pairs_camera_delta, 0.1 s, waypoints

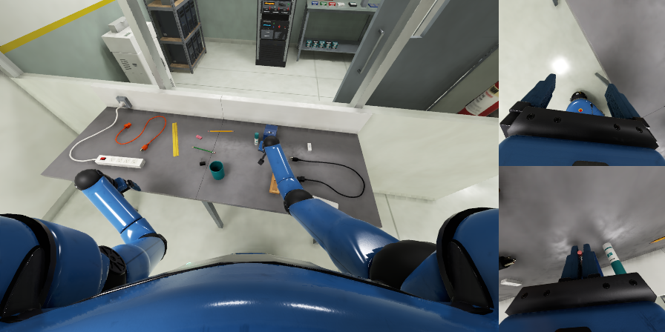R 97 -90 994, -1 6 100, -96 -29 0, 9. L -571 134 774, -12 38 92, 78 -54 32, 94. Camera 842, 0 -55 -84

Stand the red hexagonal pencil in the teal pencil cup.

R: position x=-8 y=+28 z=-17 rotation rx=-0.5 ry=+0.1 rz=-0.8 grip=-9 | L: position x=+0 y=+0 z=+0
